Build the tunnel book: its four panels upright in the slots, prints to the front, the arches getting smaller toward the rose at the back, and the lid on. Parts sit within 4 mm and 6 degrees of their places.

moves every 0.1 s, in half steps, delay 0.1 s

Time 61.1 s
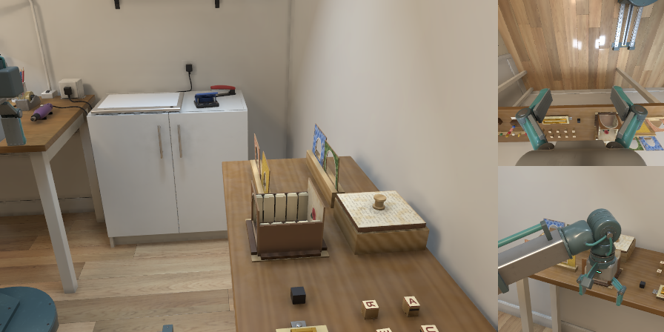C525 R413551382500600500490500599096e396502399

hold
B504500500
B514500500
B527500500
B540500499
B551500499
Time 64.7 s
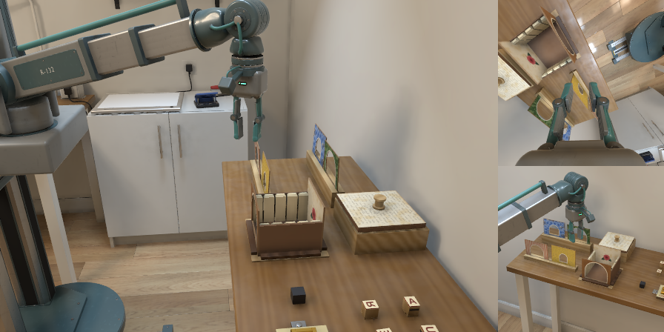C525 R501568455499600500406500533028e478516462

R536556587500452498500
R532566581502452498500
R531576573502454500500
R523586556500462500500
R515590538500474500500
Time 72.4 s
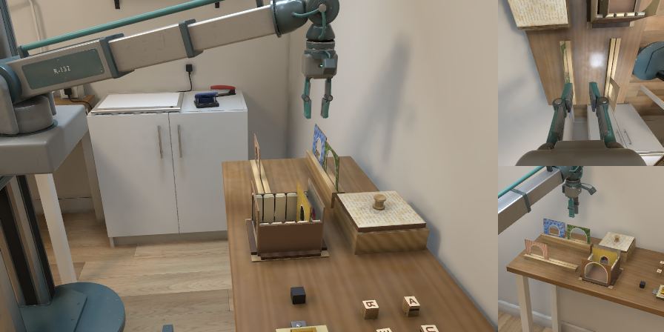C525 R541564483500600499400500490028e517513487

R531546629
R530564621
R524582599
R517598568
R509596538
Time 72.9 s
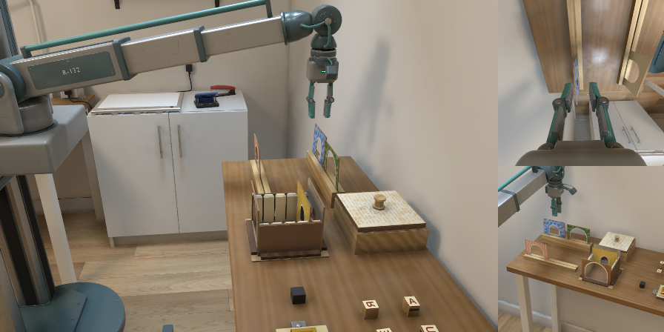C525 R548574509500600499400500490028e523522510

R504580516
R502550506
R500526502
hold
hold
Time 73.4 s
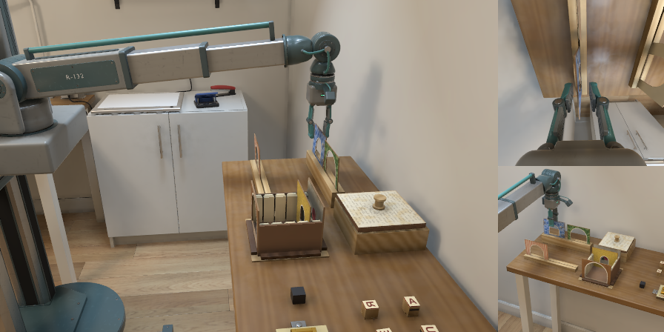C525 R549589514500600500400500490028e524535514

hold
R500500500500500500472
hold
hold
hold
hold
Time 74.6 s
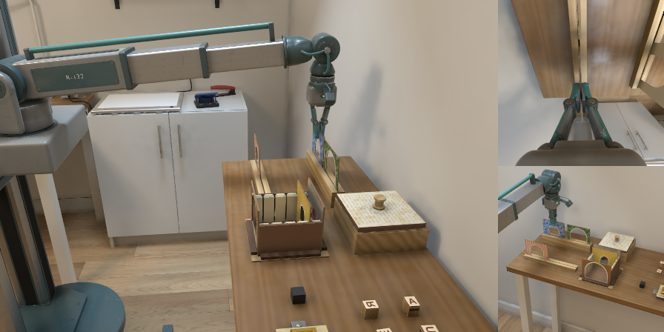C525 R549589514500600500400500490001e524535514

R490422494
R478402486
R461396465
R449404443
R444422417
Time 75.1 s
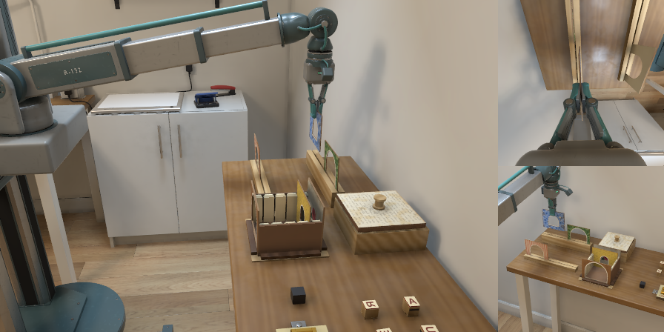C525 R545572511500600500400500490001e521522512

R446440399
R450458387
R456472379
R463482373
R467490371
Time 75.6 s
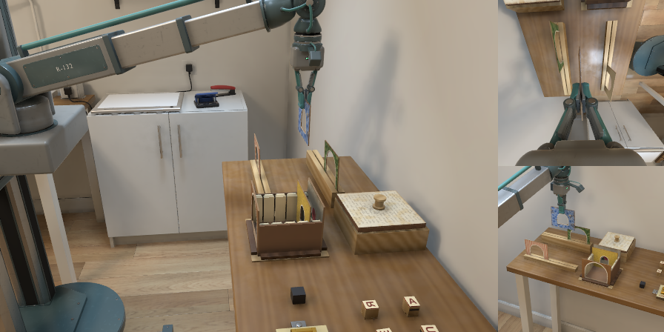C525 R534561488500600500400500490001e510511494

R469496369
R471502369
R473510369
R477516369
R477524371
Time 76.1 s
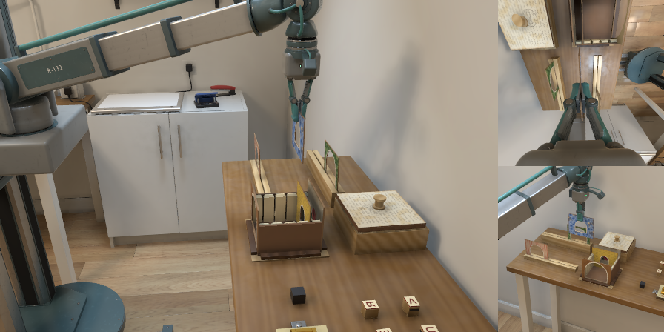C525 R527561461500600500400500490001e505510470

R479532374
R478544386
R480552402
R485556434
R491550462
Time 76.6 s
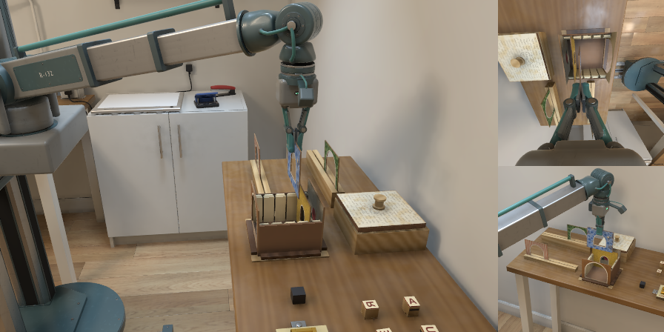C525 R523569436500600500400500490001e501517447

R496534486
R500518496
hold
hold
hold
R500506500
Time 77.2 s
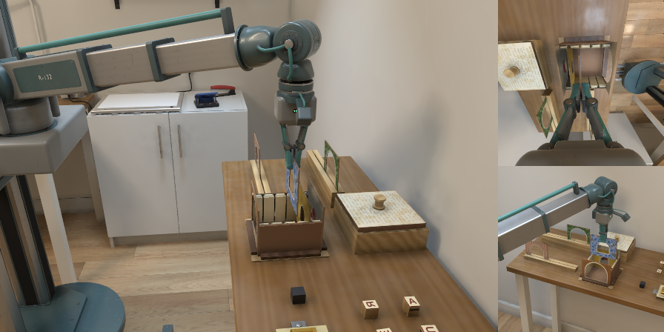C525 R522575433500600500400500490001e500523443

R500514500500498502500
R500520500
R500522500
R500524500
R500526500
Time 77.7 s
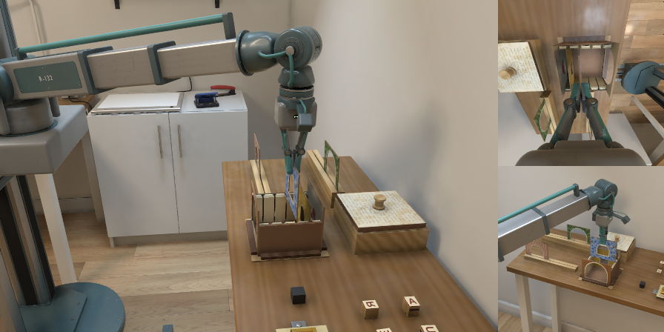C525 R522578433499600500401499489001e500525443

R500534500
R500540500
R500548500
R500550500
R500550500
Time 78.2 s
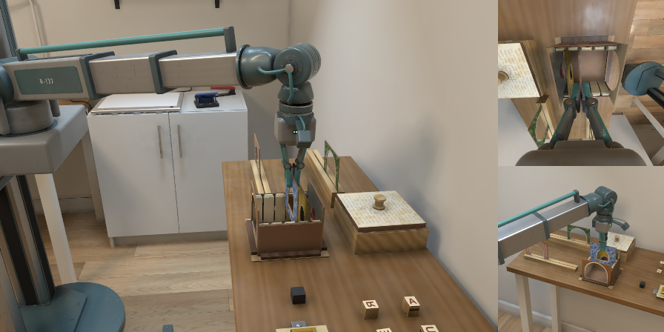C525 R522586433499600500401499490001e500531443

R500544500
R500536500
R500528500
R500516500
hold
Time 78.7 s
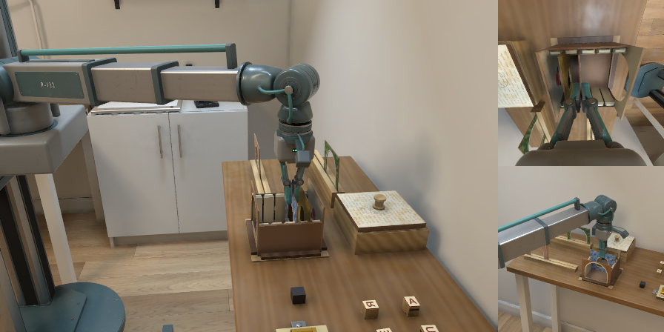C525 R523595433499600500401499489001e500539443

hold
hold
R500500500500500500510
R500500500500500500504
R500496500
R500476500
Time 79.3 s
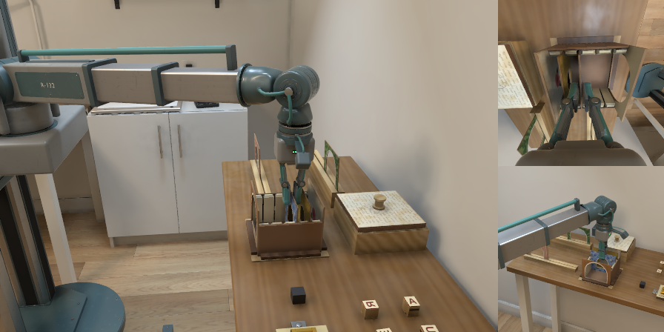C525 R523595433499600500401499489010e500540444

R500452502
R498424506
R498410514
R491416542
R484434574500500500518
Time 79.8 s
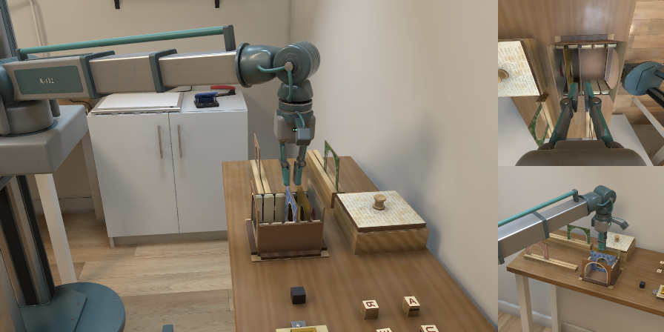C525 R522582434499600500401499489010e500531444

R478458602
R476476618
R473488623
R473498627
R473504629
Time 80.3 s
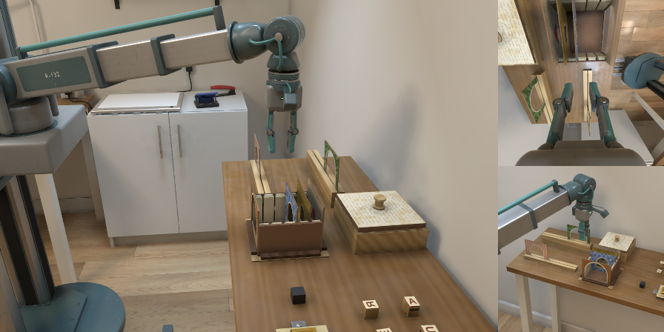C525 R518575457499600499401499489028e495523462

R473510627
R473514627
R473518625
R473524625
R473530623
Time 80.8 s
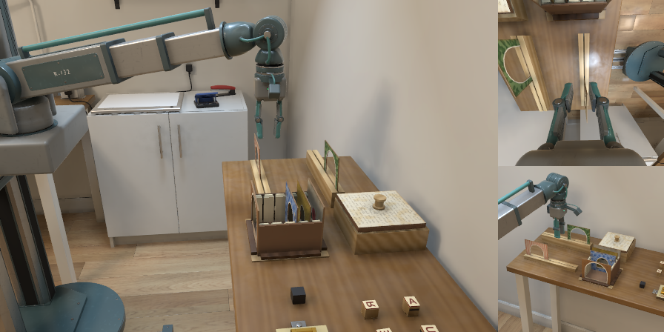C525 R512577484499600499401499489028e489525486

R474540619
R476548612
R480562588502500498500
R487570560
R493564532
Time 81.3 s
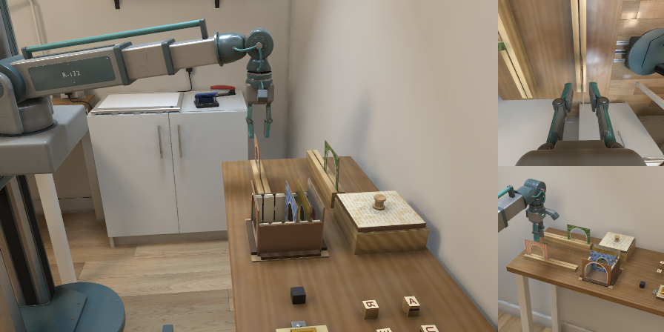C525 R507587507500600499401500490028e483532507

R498550514
R500530504
hold
hold
hold
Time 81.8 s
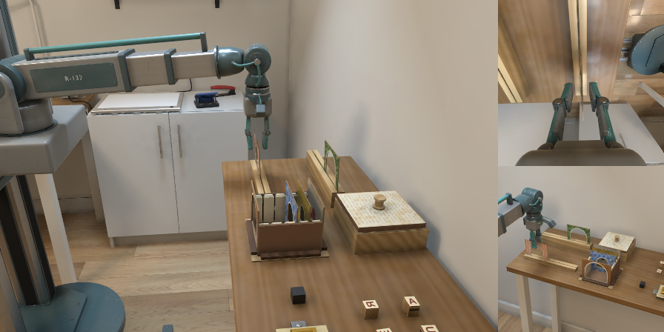C525 R506596510500600500401500490028e481541510

hold
R500500500500500500472
hold
hold
hold
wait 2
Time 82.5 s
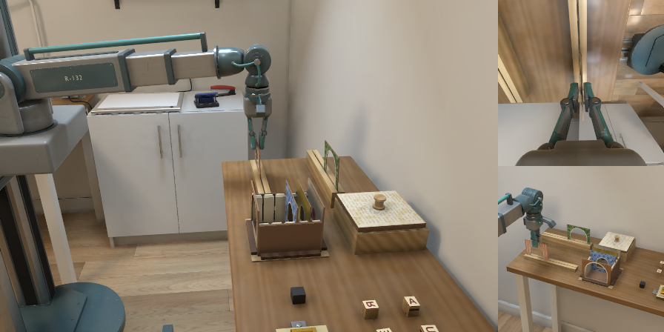C525 R506596510500600500401500490003e481541510

hold
hold
R500486500
R500464500
R500440488
R505422464
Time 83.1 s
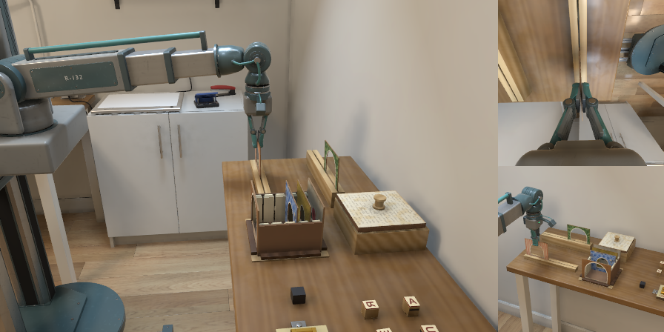C525 R506594510500600500401500490002e481539510

R509418432
R512426402
R514440380
R517450368
R517460364
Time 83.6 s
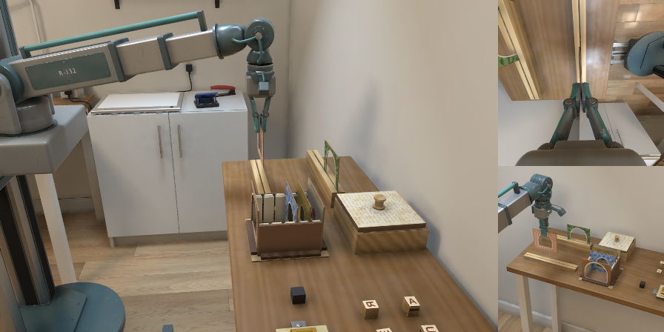C525 R508578495500600501401500490002e484526498

R517468362
R517474360
R517478358
R517484358
R517490358
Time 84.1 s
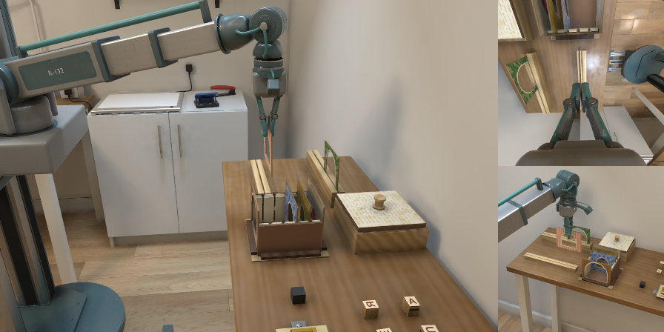C525 R512571466500600501401500489002e488519472

R517498362
R517508366
R512518390
R508530424
R505530460
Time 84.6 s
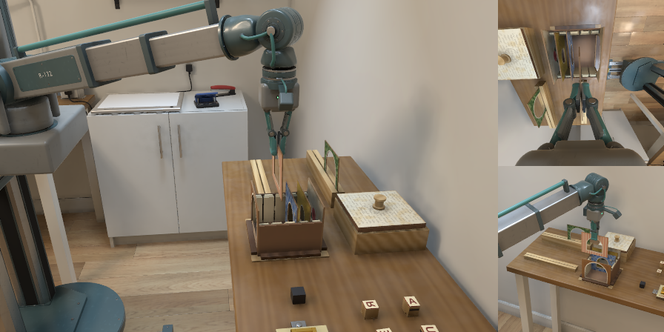C525 R515571437500600501401500490002e493519447

R502522484
hold
hold
hold
hold
